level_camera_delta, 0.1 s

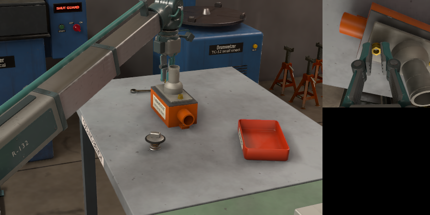R 27 527 1447, 0 100 0, 67 0 -74, 13. Base. Camera 635, 1 40 92, 100 -2 0

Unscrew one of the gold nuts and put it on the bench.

R495491499500504500487 B500500500
